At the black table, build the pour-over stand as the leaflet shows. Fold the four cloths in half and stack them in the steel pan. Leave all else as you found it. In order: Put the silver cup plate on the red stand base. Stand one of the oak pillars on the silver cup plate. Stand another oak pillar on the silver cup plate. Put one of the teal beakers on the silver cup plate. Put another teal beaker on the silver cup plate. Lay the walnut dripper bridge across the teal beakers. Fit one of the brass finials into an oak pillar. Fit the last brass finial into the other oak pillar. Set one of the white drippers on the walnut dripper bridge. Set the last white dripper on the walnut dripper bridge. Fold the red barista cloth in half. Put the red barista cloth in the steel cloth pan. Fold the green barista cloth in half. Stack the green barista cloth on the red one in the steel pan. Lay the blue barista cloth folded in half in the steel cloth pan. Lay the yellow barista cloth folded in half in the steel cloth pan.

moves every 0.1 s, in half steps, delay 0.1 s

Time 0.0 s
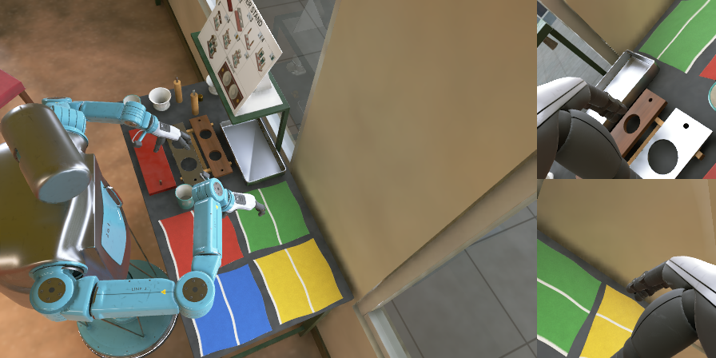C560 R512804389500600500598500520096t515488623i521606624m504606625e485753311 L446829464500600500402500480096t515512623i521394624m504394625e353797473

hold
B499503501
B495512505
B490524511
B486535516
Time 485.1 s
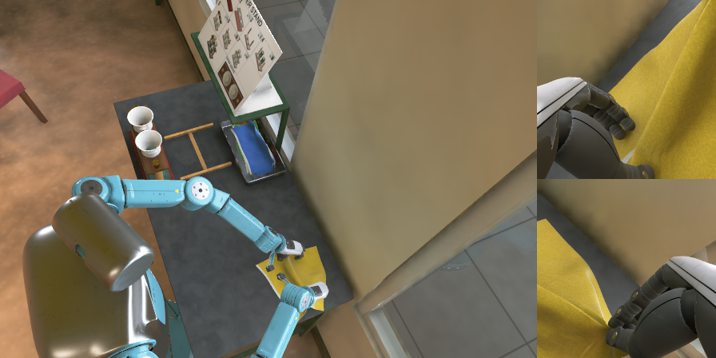C560 R576855338499600499592501539000t516534623i521547624m505544624e518809264 L560872378499600500403499477043t515482624i521424625m504424625e475793399

L499506498
Lm500500501
Li500500501
Lm500499501
Li500499501
L497508499
hold
Lm500498501
Li500498500
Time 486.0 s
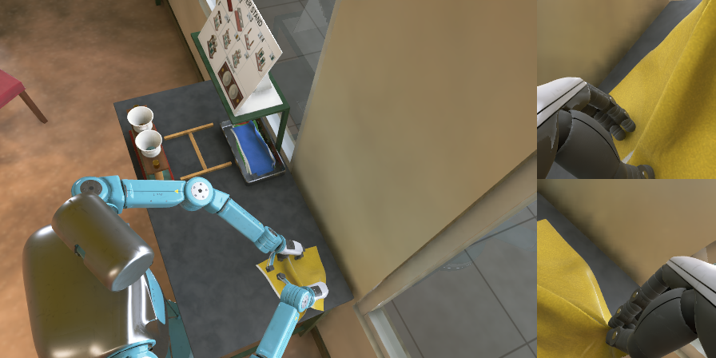C560 R576855338499600500592501539000t516534623i521547624m505544624e518809264 L560872378500600500403500477042t515482624i521425626m504425625e475793398

L497508499498500501500
L497506499499500498500
Li501498500
Li501498500m500497501
Lt500500501
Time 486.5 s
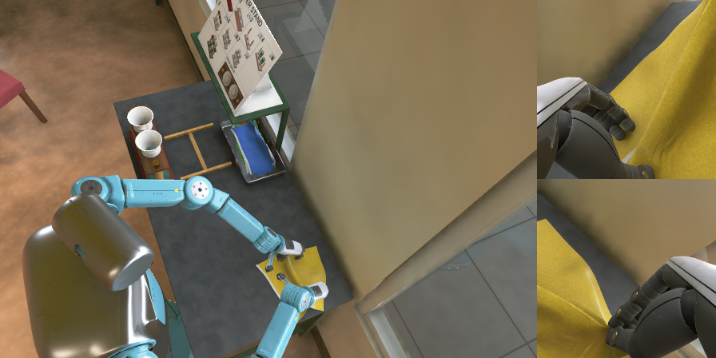C560 R576855338499600499592501539000t516534623i521547624m505544624e518809264 L560872378502600500403502477043t515482624i521424626m504425625e475793399

hold
hold
L500508500i500501500m501497500
hold
hold
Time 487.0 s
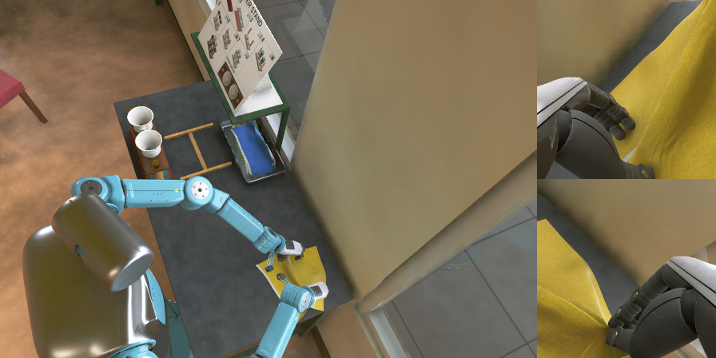C560 R576855338500600500592501539000t516534623i521547624m505544624e518809264 L560872378501600500403501477043t515482625i522424625m504423625e475793399

hold
L498506501
Lt500497500i499503500m500501500
L500506500t500495500i499505500m499504500
L503506501i500505500m499505500
Lt500494500i500506500m500505500
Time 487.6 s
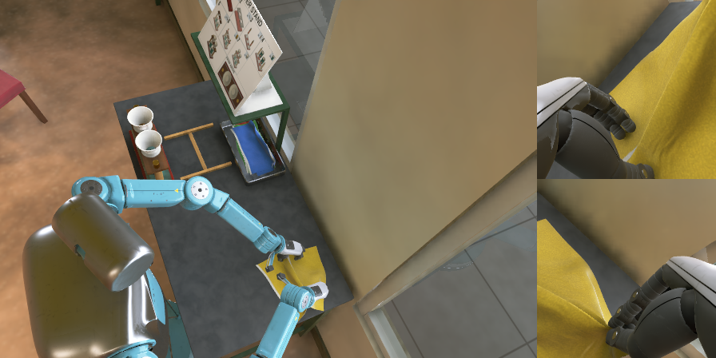C560 R576855338499600500592501539000t516534623i521547624m505544624e518809264 L560872378501600500403501477041t515482625i521427626m504425625e475793399

L505506503500502500500i500506500m500505500
L505506503t501497499i500506500m500505500
L505506503500500500500i500506500m500505500
L505506503i500506499m500505500
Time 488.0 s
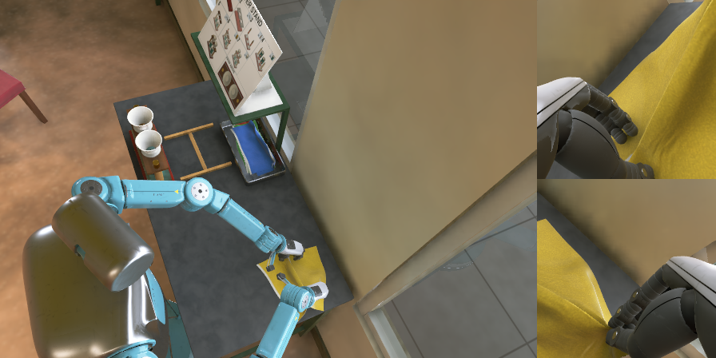C560 R576855338499600500592501539000t516534623i521547624m505544624e518809264 L561872378501600500402500478034t515480625i521433626m504431625e475793398

L503506501i500506500m500505500
L503508501i500506500m500505500
Li500506500m500505500
L501508502i500507499m500505500
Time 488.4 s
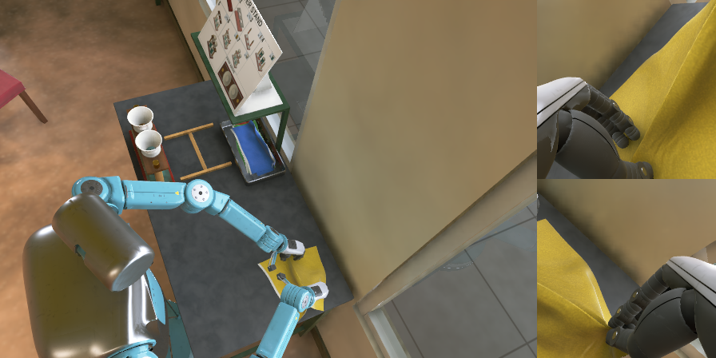C560 R576855338499600500592501539000t516534623i521547624m505544624e518809264 L562872378501600500402501478026t515479624i521439626m504437625e475794397

L501508502i500504499m500505500
L501508502i500502499m500505500
L500508500m500505500
L500508500t500498500m500501500
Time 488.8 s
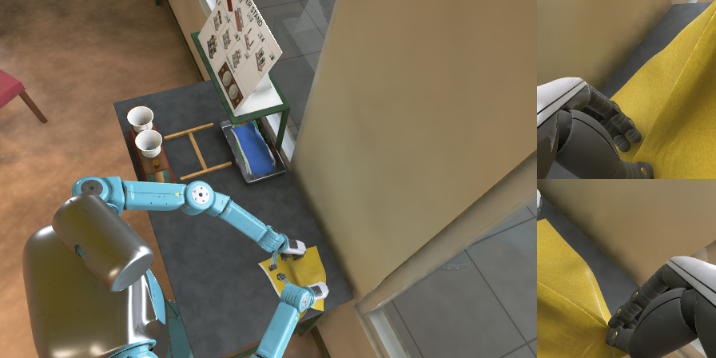C560 R576855338499600500592501539000t516534623i521547624m505544624e518809264 L563872379501600500402501478022t515479624i521442625m504442626e476794395

L500510500t501488498i499507498m500503498
L498508501499500503500t502477495i499514495m500506497
Lt503469491i499517493m501509496
Lt503474491i499513494m501508497
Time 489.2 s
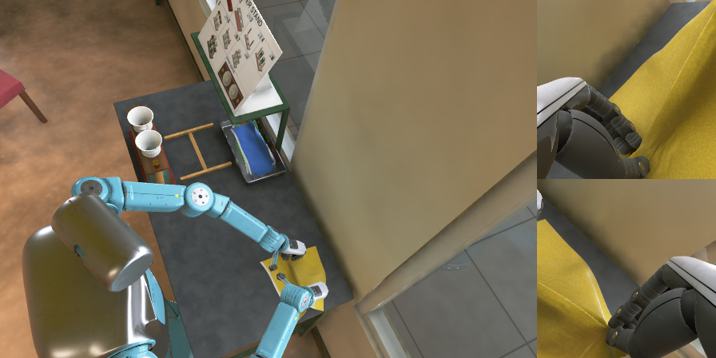C560 R575855338500600500592501539000t516534623i521547624m505544624e518809264 L563873379500600500402500478003t516467622i521452622m504447623e476794394

Lt502480493i499511496m500506498
Li499512495m500505499
L500506500t502479492i499513495m500505499
Lt502478491i498515494m500506498
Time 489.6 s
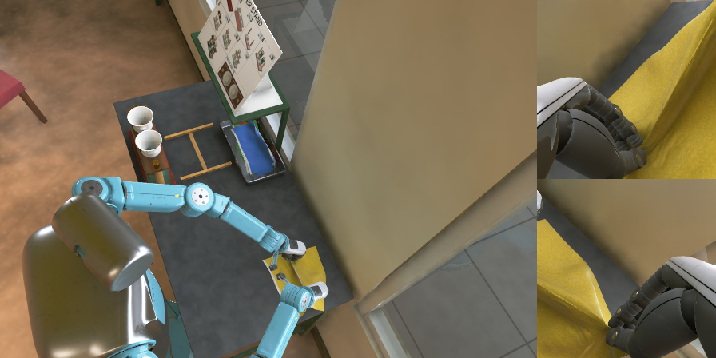C560 R576855338499600500592501539000t516534623i521547624m505544624e518809264 L563873378500600499402500478000t515465622i520452623m504452622e476794394

Lt503477491m500506498
Lt504475491i501516493m501506498
Lt503474490i499517492m501507497
Lm501507497
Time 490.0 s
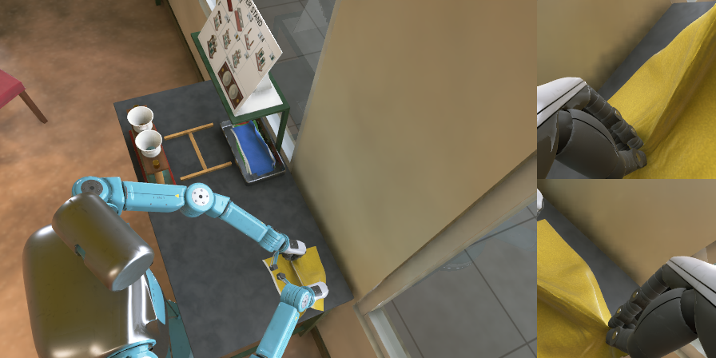C560 R576855338499600499592501539000t516534623i521547624m505544624e518809264 L563872378500600499402500478000t515466623i520453624m505454623e476794394

Lt503473489
Li498517491m500508496
Lm499508496
L498506501
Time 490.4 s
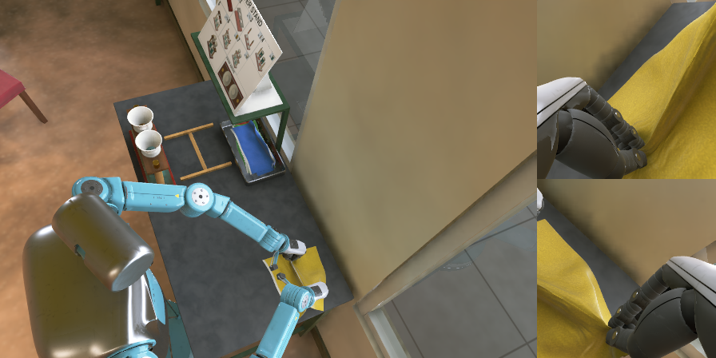C560 R576855338499600500592501539000t516534623i521547624m505544624e518809264 L563872378500600499402500478000t515466623i521454624m507454624e476794394

L497502503i498517491
R500498500 L495496504502498499500
L496490506t503472489e495498518
R502496499 L496482506502498499500e495498523
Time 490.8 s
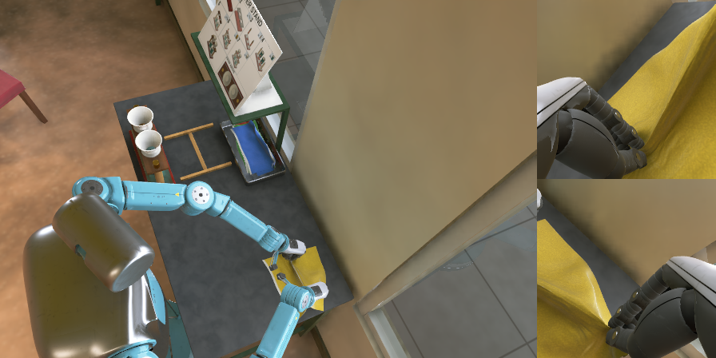C560 R576855338499600500592501539000t516534623i521547624m505544624e518809264 L563872379500600500403500477000t515466624i521454624m505455624e476794395

R501496497 L496478506501498497500
R501494497 L496476506501498497500m500508496
R499492498501498497500 L495476504501496497500i497518491
R499492498503498495500 L494476502
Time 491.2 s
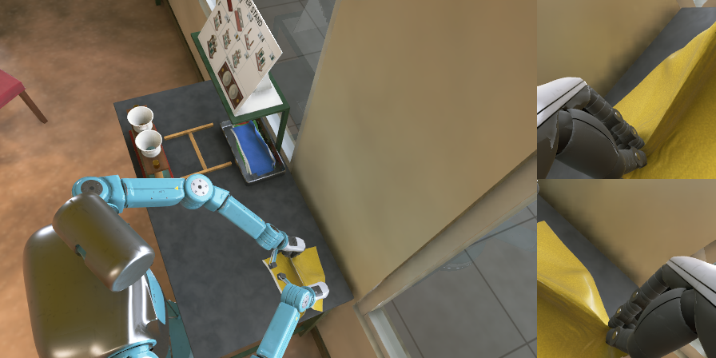C560 R576853337500600500592500539000t516534623i521547624m505544624e518809263 L562867380502600501403502475000t515466624i521454624m507455624e475792401

R499492496 L494476502501496497500t503471488
R499492496501500497500 L496478499i497517491
R499492498501500496500 L496480501501498497500
R499492498 L496482501
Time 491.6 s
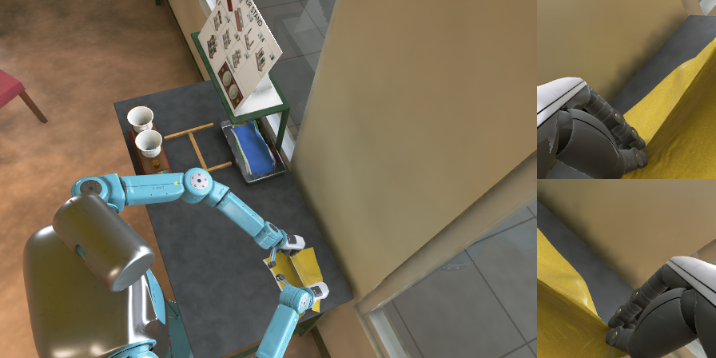C560 R576852337503600501592497540000t516534623i521547624m505544624e518809262 L561862380504600502404504473000t515466624i521454624m507455624e474789405

R499494498501500497500 L496486501499498498500
R501496497 L498492501
hold
L500500500
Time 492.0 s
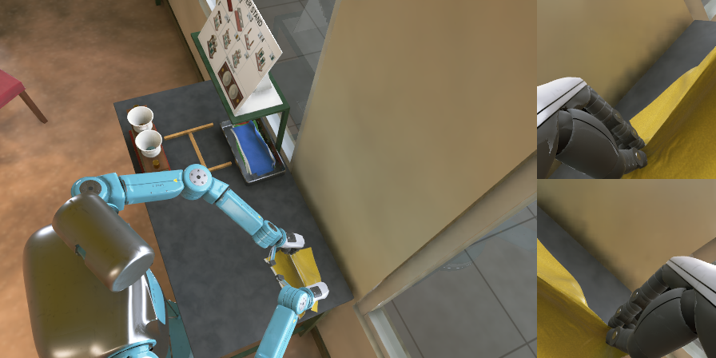C560 R576851337504600502592495540000t516534623i521547624m505544624e518809261 L560860380505600501404505472000t515466624i521454624m507455624e474788407

R500500500
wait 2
R500496500501500497500 L498494501502500499500
R498492501 L496484501501498497500
R496488501503500495500 L494472502503496495500
R496482501503500495500 L492464502502496493500
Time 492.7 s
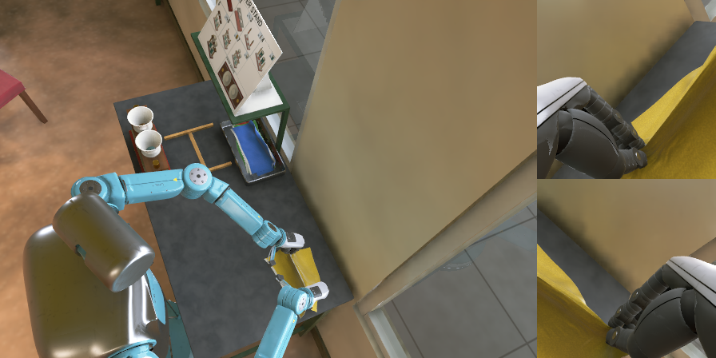C560 R576850337506600502592494540000t516534623i521547624m505544624e517809260 L560858380506600502404506471000t515466624i521454624m507455624e474787408

R494480502504500492500e503494489 L490460503501496491500e495474525
R494476502503500491500 L489456504501494491500
R488476502503500491500 L482456504503494491500
R478476503503500491500 L474458504503494491500
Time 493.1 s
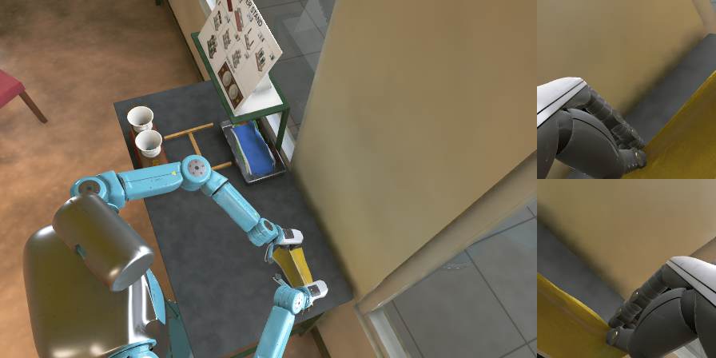C560 R575846337511599504591488539000t516534623i521547624m505544624e518808258 L558850381511599504406512469000t515466624i521454624m507455624e473783412

R470476505505500490500 L468464504505494490500
R466476505505500490500 L464468505505496490500
R464478505505500490500 L459470505505496490500
R462480506505500490500 L458472505503496491500
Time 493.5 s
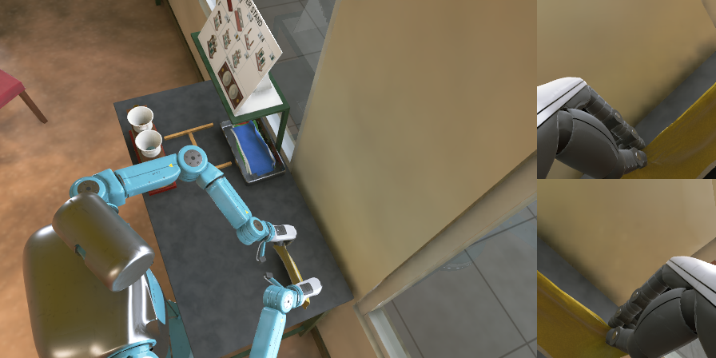C560 R570841338518598508590480539000t516534623i521547624m505544624e516810256 L552842382519598507408520465000t515466624i521454624m507455624e469780419

R459484505503500491500 L457478503503496491500e481490527
R455490504502500493500 L454486502504496492500e484492522
R453494503502500493500 L453492503503498495500e482496523
R453496503503500495500 L451496503503498495500e480500523
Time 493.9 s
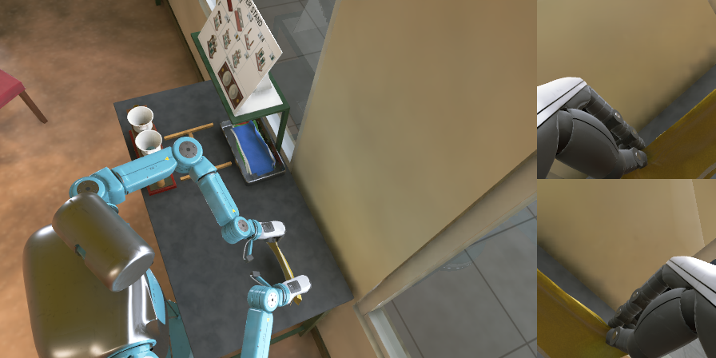C560 R561837339525596510588473538000t516534623i521547624m505544624e514812254 L543837383525596511411527463000t515466624i521454624m507455624e465778425

R454498502503500495500 L453496503503498495500
R461498502 L460498500
R469498502501500497500 L469498502501500497500
R480498502501500497500 L477500501
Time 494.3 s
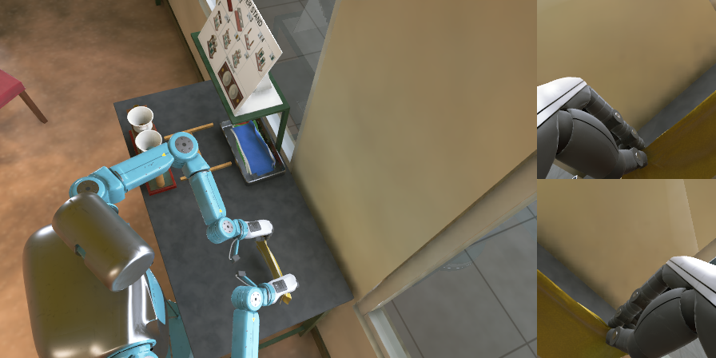C560 R552836340528595512587469538000t516534623i521547624m505544624e512815253 L534836383529595512412531463000t515466624i521454624m507455624e462779429

R486500502 L485500500
R494500500 L494500500502498499500
hold
L500500500500500500500
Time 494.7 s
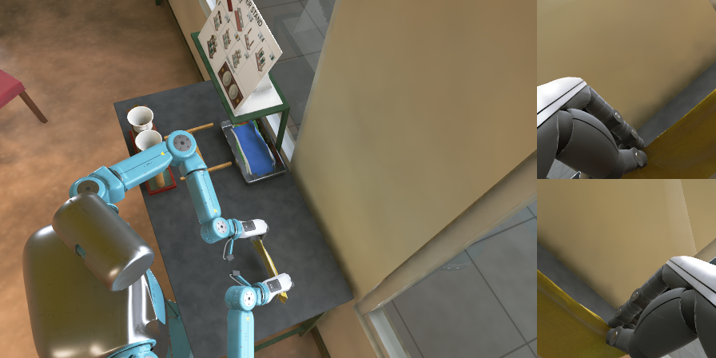C560 R549836340529595513587468537000t516534623i521547624m505544624e511816253 L531836383530595513413533463000t515467624i521454624m507455624e460779430

hold
hold
hold
hold
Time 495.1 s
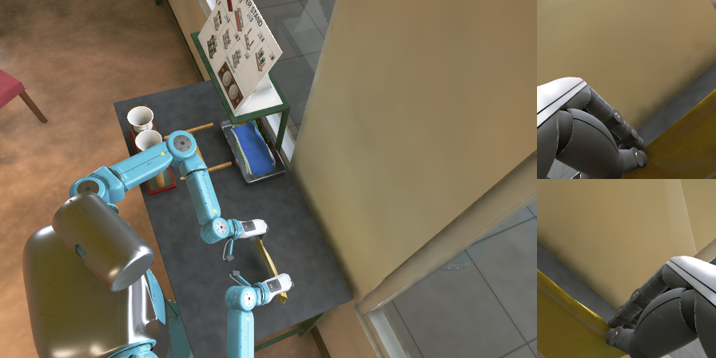C560 R549836340529595513587468538000t516534623i521547624m505544624e511816253 L531836384530595513413532463000t515467624i521454624m507455624e460779430

hold
hold
hold
hold
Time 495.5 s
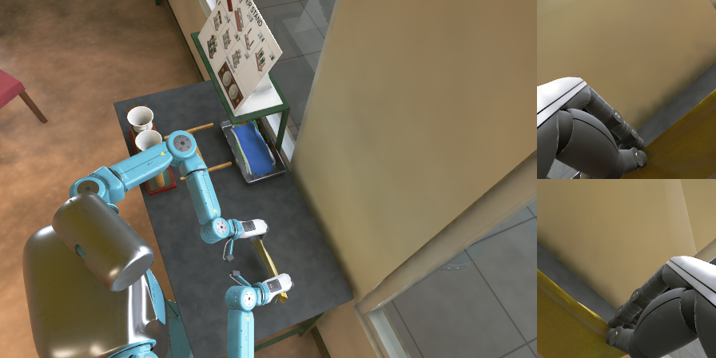C560 R549836340529595513587468538000t516534623i521547624m505544624e511816253 L531836384530595513413532463000t515467624i521454624m507455624e460779430

hold
hold
hold
hold
B500504500
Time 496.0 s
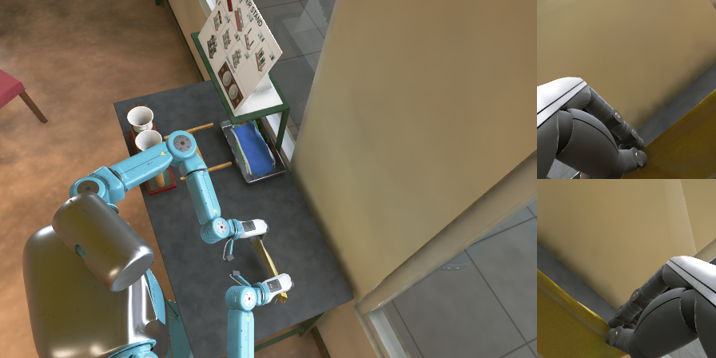C560 R549836340529595513587468538000t516534623i521547624m505544624e511816253 L531836384530595513413532463000t515467624i521454624m507455624e460779430

B500510500
B500518500
B500526500
B500534499
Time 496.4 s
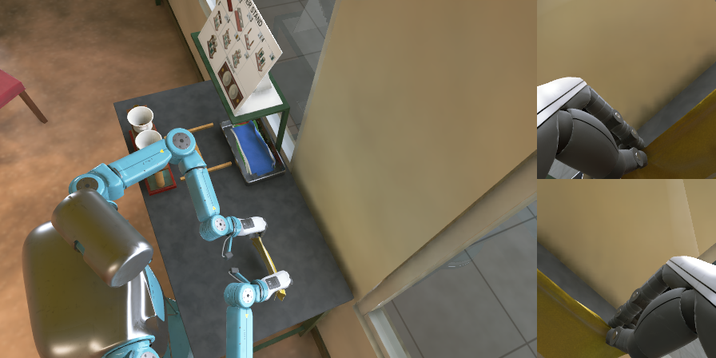C560 R547836345529595513587468537000t516534623i521547624m505544624e508816260 L529836388530595513413532463000t515467624i521454624m507455624e457779437

B501540499
B501547499
B500553499
B500558499
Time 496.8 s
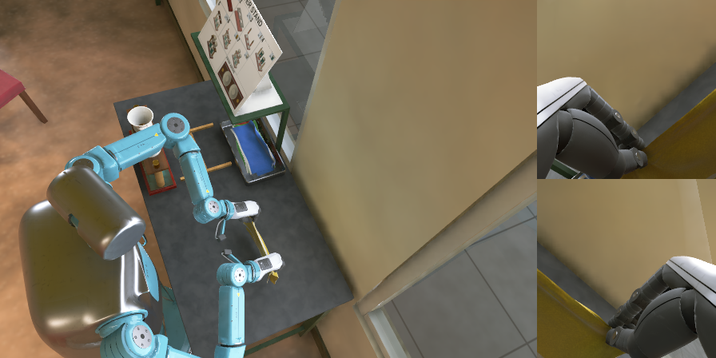C560 R541836359529595513587468537000t516534623i521547624m505544624e503816272 L523836403530595513413532463000t515467624i521454624m507455624e452779450

B501562499
B501565499
B500568499
L500500500 B500569499
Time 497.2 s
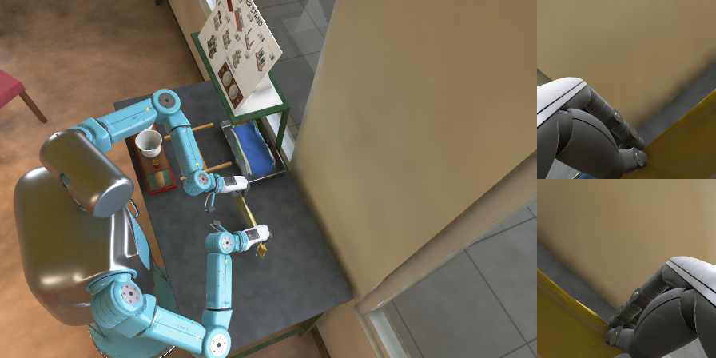C560 R529836387529595512587468537000t516534623i521547624m505544624e489816304 L511836431530595513413532463000t515467624i521454624m507455624e439779481

B501570499
B501570499
B501569499
B500567499
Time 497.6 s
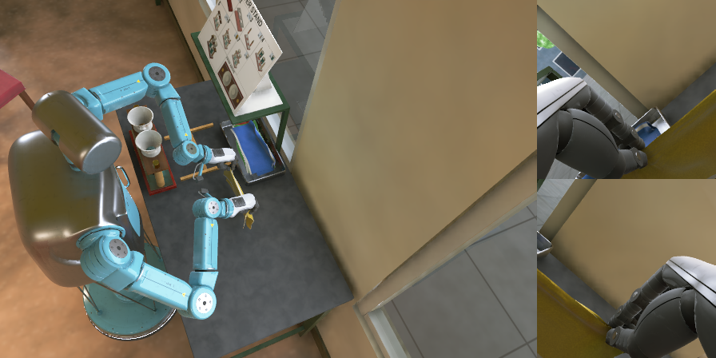C560 R519836412529595512587468537000t516534623i521547624m505544624e480816325 L501836455530595513413532464000t515466624i521454624m507455624e431779503

B500564499
B500560499
B501555500
B501550500
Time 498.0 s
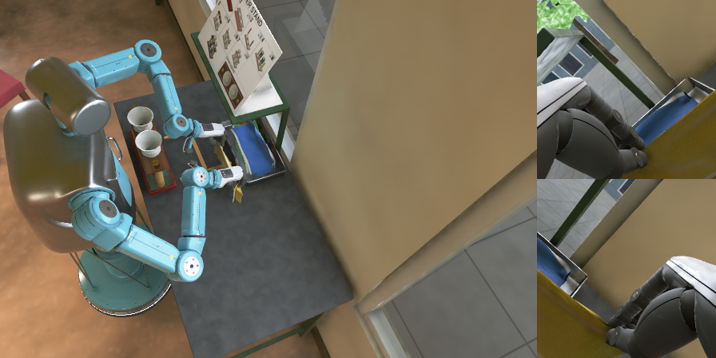C560 R507836440529595512588468536000t516534623i521547624m505544624e467816357 L489836484530595512413532464000t515467624i521454624m507455624e418779534

B501544499
B500537499
B500530500
B500522500
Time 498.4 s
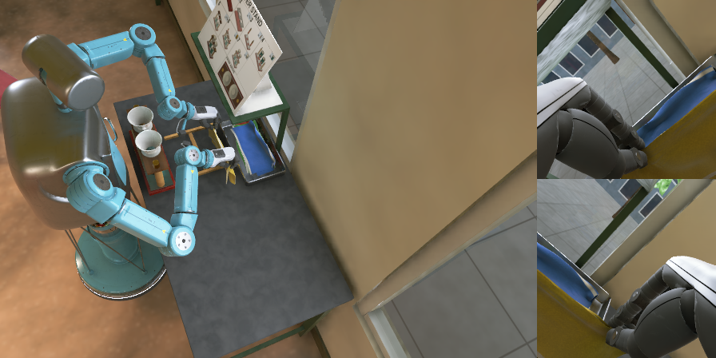C560 R500836457529595512588468536000t516534623i521547624m505544624e460816372 L482836501530595512412532464000t515467624i521454624m507455624e412779550

B500514499
B500507500
hold
hold
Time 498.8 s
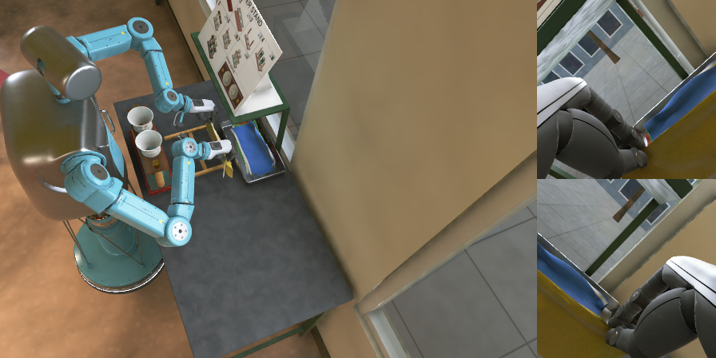C560 R498836462529595512588468536000t516534623i521547624m505544624e459816376 L480836506530595512412532464000t515467624i521454624m507455624e410779553

hold
hold
hold
hold
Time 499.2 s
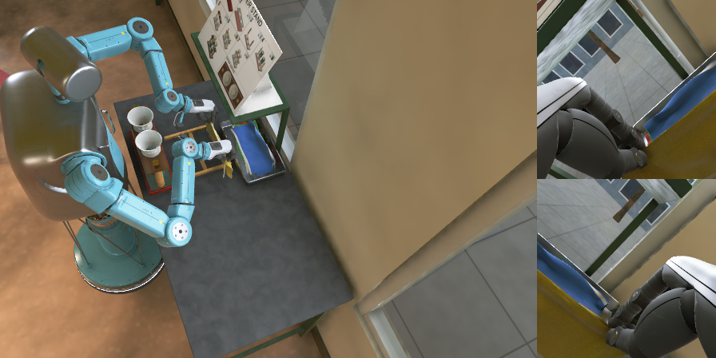C560 R498836462529595512588468536000t516534623i521547624m505544624e459816376 L480836506530595513413532464000t515467624i521454624m507455624e410779553

hold
hold
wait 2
R505504503501500497500 L505504503501500497500
R510510505503500495500 L510510505503500495500
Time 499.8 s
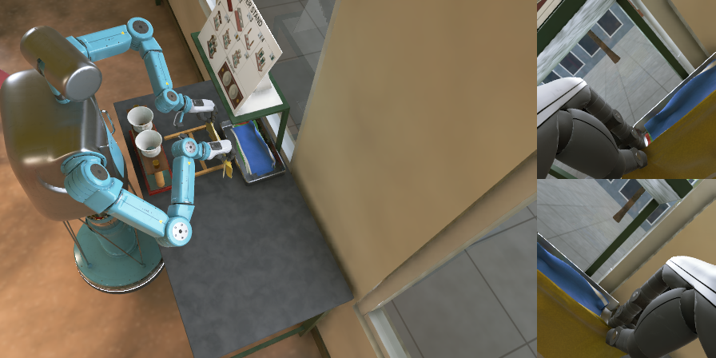C560 R498836462530595512587468536000t516534623i521547624m505544624e459816376 L480836506530595513413533464000t515467624i521454624m507455624e411779553

R515516508504500492500 L514516506504500492500
R520516510505498488500 L520518508503498491500
R525518511505498488500 L522518510505498488500
R525520513505500488500 L525520511505500488500
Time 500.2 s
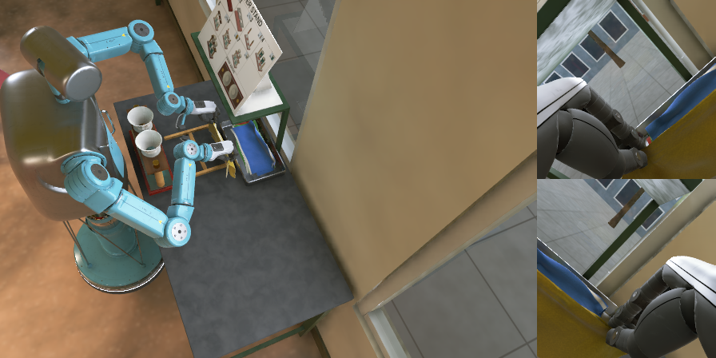C560 R502839464536592515585461536000t516534623i521547624m505544624e457818376 L484839507535592515415538464000t515467624i521454624m507455624e411783552

R527522512505500490500 L525520511505500488500
R527520512504500492500 L527520512503500491500
R529516512503500495500 L530518514e507506489
R530514514503500495500 L531516513501500497500
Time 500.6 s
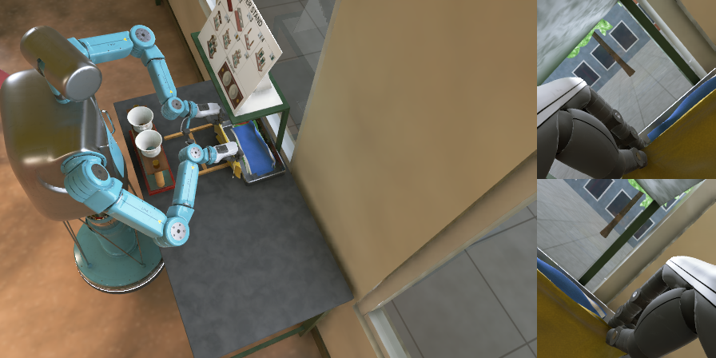C560 R508843467541590517583455535000t516534623i521546624m505544624e456819378 L490843510542589518418545465000t515467624i521454624m507455624e412786550

R530514514 L531514513
R529514512 L530514514
R529514512 L530514514499500498500
R530514514 L530514514
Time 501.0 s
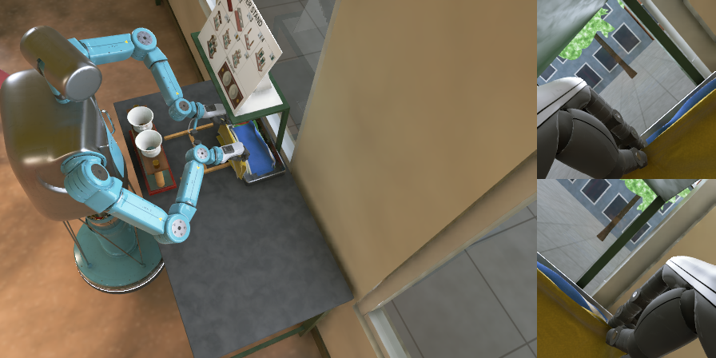C560 R513846469543589518582454534000t516534623i521546624m505544624e457819380 L496846512542589518418546465000t515467624i521454624m507455624e413787548

R529514512e509494516 L531514513501500497500
R529514512e509492516 L531514513
R529514512 L531514513
R527514512 L530514514
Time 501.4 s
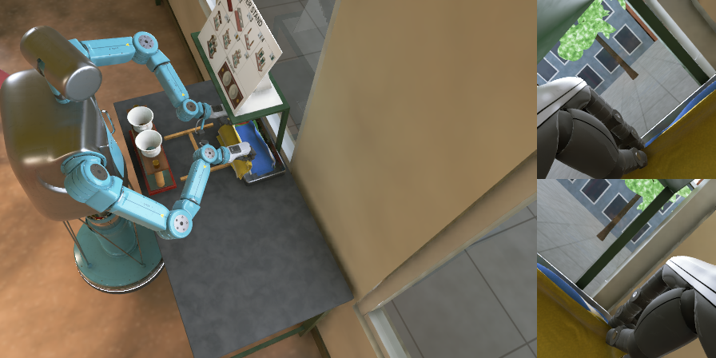C560 R519849472543589518582454534000t516534623i521546624m505544624e458818384 L502849515543588519419547466000t515467624i521454624m507455624e414789546

R527514512 L530514514499500498500e512504484
R529514512 L531514513
R529514512 L532512515501500497500
R529514512 L531514513
